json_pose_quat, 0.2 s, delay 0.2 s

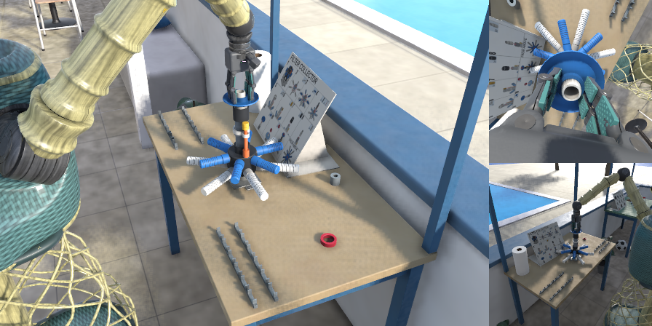R 707 -122 1128, 0 0 -100, -97 26 0, 43. Base. Camera -61 -1192 1775, 48 67 -57, 80 -60 -2
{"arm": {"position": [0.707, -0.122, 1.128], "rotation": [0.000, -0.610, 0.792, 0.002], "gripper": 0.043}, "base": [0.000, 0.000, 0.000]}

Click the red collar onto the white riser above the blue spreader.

{"arm": {"position": [0.707, -0.122, 1.132], "rotation": [0.001, -0.610, 0.793, 0.002], "gripper": 0.058}}
